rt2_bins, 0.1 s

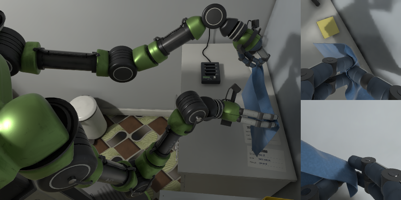R 583 -431 880, 55 -83 -4, -58 -41 70, 0, tips 0 -5 147, 12 5 149, -12 6 148. L 742 -271 883, 36 -35 -86, 10 -91 41, 0, tips 0 6 143, 12 -7 145, -12 -7 145. Camera 147 -516 1480, 30 51 -81, 77 -62 -11

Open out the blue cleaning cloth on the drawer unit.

0 128 128 128 128 128 128 255 128 128 128 128 128 128 128 128 128 128 128 128 128 128 128 255 128 128 128 128 128 128 128 128 128
